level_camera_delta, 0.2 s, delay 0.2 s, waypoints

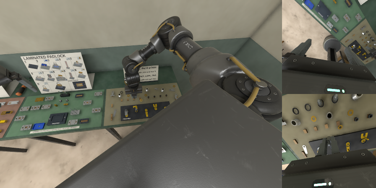R -50 653 391, 0 100 1, 99 0 11, 14. L -477 337 203, 0 100 0, 81 0 58, 110. Head -36 58. Camera 743, 0 85 53, 100 0 0

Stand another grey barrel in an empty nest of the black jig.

R569502444499500500486 L500500500 E500500
